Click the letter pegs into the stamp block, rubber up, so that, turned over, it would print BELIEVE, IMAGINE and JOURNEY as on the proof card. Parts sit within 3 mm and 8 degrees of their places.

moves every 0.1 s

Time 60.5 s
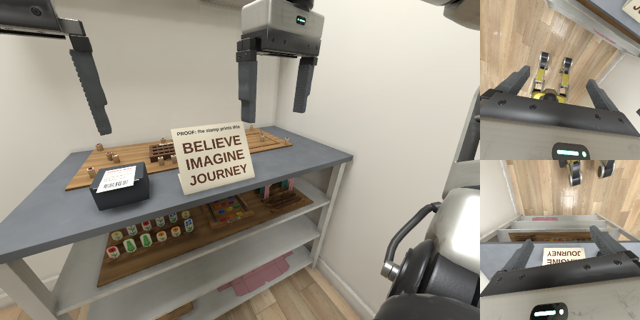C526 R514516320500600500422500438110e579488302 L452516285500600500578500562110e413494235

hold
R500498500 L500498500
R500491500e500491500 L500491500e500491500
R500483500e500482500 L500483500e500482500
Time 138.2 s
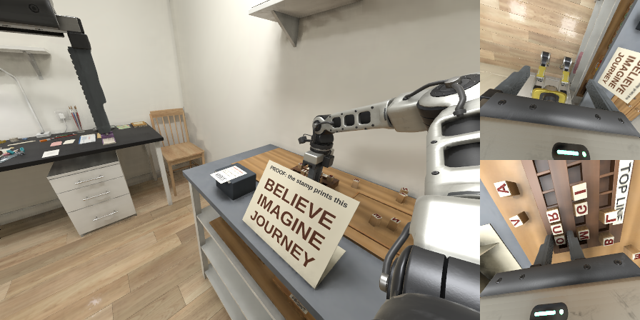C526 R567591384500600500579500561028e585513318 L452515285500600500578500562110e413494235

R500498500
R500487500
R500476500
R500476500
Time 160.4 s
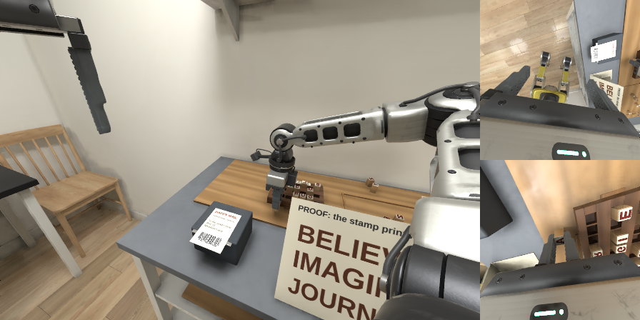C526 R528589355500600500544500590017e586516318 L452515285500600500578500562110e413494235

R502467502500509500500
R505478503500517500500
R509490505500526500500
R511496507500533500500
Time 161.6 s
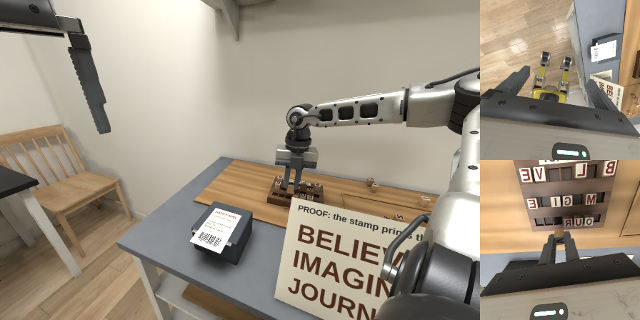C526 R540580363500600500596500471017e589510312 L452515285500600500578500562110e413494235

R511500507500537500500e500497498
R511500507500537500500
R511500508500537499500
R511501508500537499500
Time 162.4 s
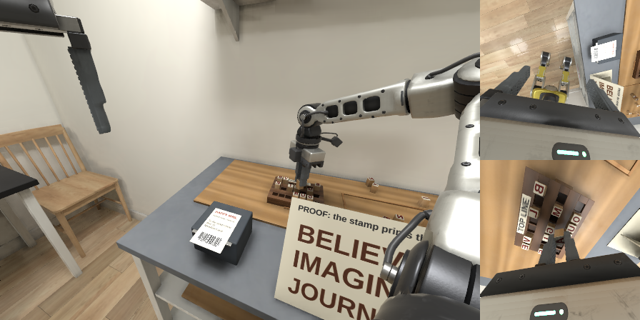C526 R550580369500600500517500401017e587505311 L452515285500600500578500562110e413494235

R511499507500537500500
R511500507500536500500
R509500506500530500500
R506500504500523500500
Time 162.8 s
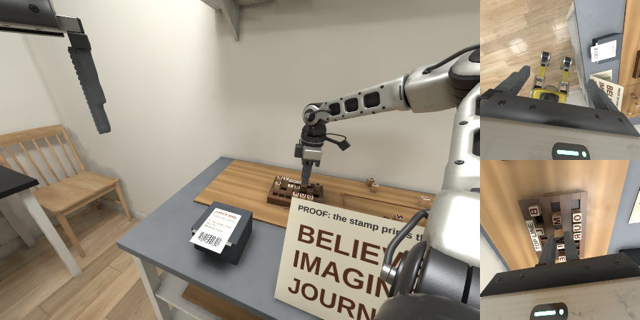C526 R554580372500600500469500405017e584502311 L452515285500600500578500562110e413494235

R504502502500513500500
R501504501
hold
R500501500
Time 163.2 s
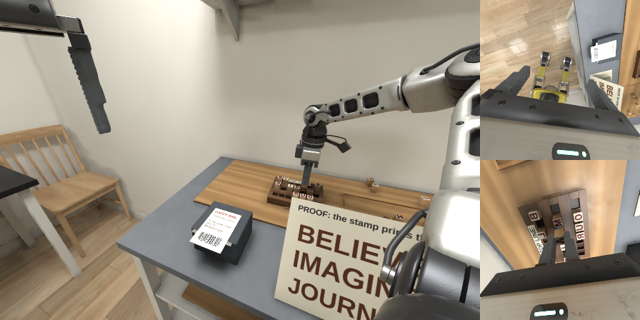C526 R554581372500600500462500407017e584502311 L452515285500600500578500562110e413494235

hold
hold
R500506500
R499511500
R499513500
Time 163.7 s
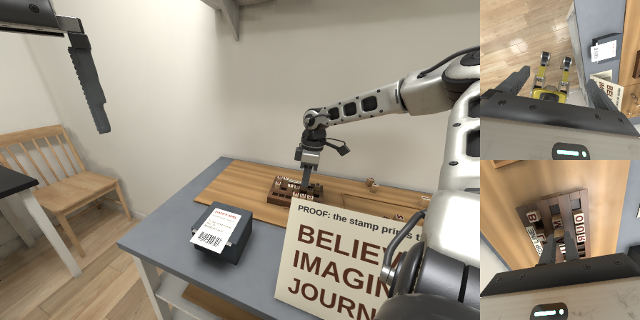C526 R554584373500600500462500407017e584503312 L452515285500600500578500562110e413494235

R500512500
R500510500
R500509500
R500509500
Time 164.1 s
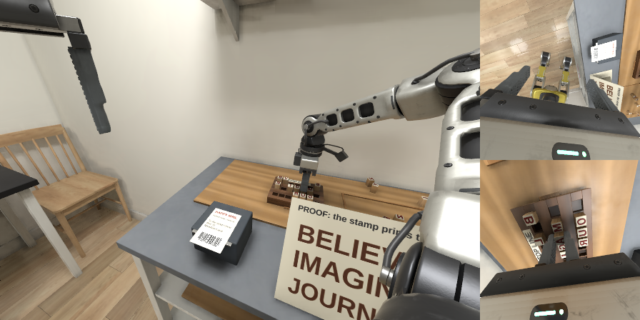C526 R554589372500600500462500407017e584504313 L452515285500600500578500562110e413494235

R500510500e502506503
R500509500e502506502
R500509500
hold
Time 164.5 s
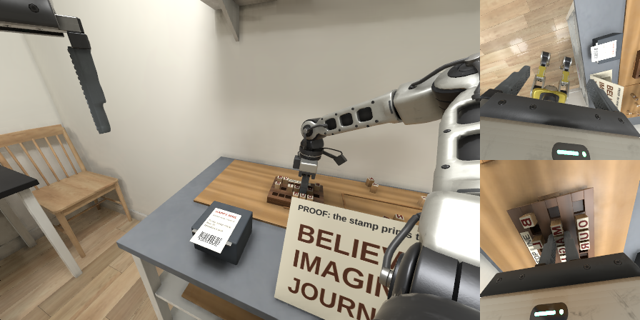C526 R554591373500600500462500407017e584506314 L452515285500600500578500562110e413494235

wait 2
R500502500
R500500500500500500515
R500499500500500500511
hold
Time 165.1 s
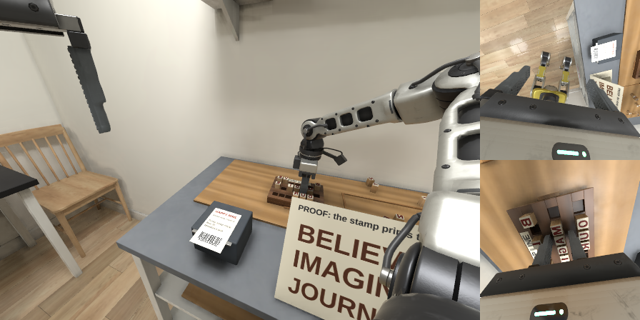C526 R554591372500600500462500407028e584506314 L452515285500600500578500562110e413494235

hold
R500498500
R500487500
R502477499500500500504
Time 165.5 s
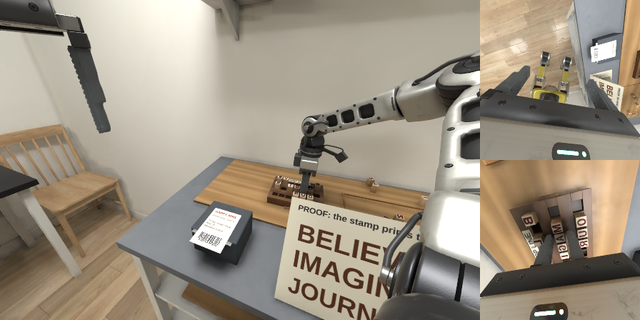C526 R554587372500600500462500407028e584505313 L452515285500600500578500562110e413494235

R512480494500501500500
R525490488500502500500
R539495480500503500500
R549495475500503500500
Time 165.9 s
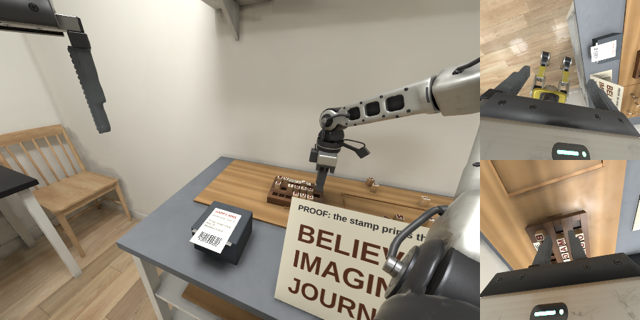C526 R567582366500600500459500409032e590501305 L452515285500600500578500562110e413494235

R553496473500503500500
R553498473499504500500
R553500473499504499500
R554501472499503499500
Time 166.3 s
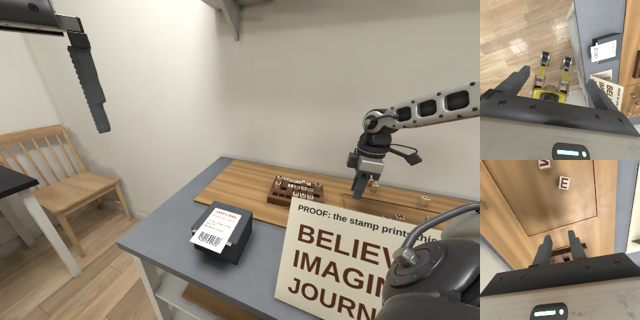C526 R590582355500600500455500411032e596497291 L452515285500600500578500562110e413494235

R554503472500504499500
R552505474500504499500
R544505478500503500500
R533504484499502500500
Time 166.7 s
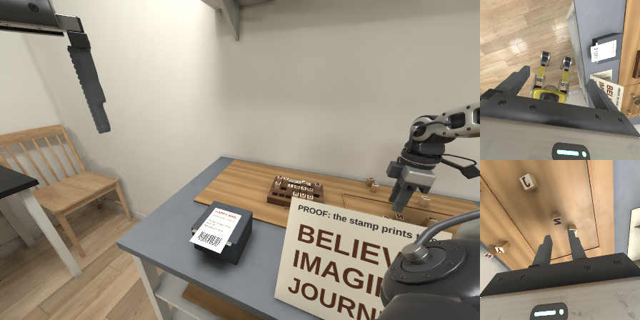C526 R610584344499600501450500413032e600497280 L452515285500600500578500562110e413494235

R518504491
R505505497
R500504500
hold
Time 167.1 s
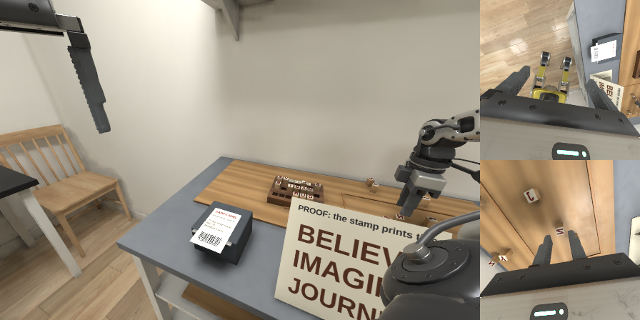C526 R613585343500600500450499413032e601498279 L452515285500600500578500562110e413494235

hold
hold
R500508500500501500500e503504500
R500516499e505507502
R500520499
